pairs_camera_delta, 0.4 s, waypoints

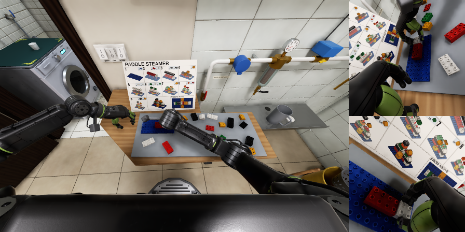R -34 41 672, -1 58 81, 2 -81 58, 25, tips 15 26 124, 24 66 125, 7 67 125, -10 42 56, -22 42 51. L -245 42 597, -1 58 81, -83 44 -33, 41, tips 15 -19 124, 24 -75 125, 6 -75 125, -10 -40 66, -21 -39 59. Base. Head 0 54. Camera 609, 0 -59 -81

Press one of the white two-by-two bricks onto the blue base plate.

R: position x=+0 y=+3 z=+0 rotation rx=+0.0 ry=+0.0 rz=+0.0 grip=-15 thumb thumb_x=+4 thumb_y=+33 thumb_z=-13 index index_x=-3 index_y=-18 index_z=-7 middle middle_x=-2 middle_y=-16 middle_z=-7 ring ring_x=+0 ring_y=+0 ring_z=+1 little little_x=+0 little_y=+0 little_z=+0 | L: position x=+0 y=+0 z=+0 grip=-1 thumb thumb_x=+0 thumb_y=+0 thumb_z=+0 index index_x=+0 index_y=+0 index_z=+0 middle middle_x=+0 middle_y=+0 middle_z=-1 ring ring_x=+0 ring_y=+0 ring_z=+0 little little_x=+0 little_y=+0 little_z=+0
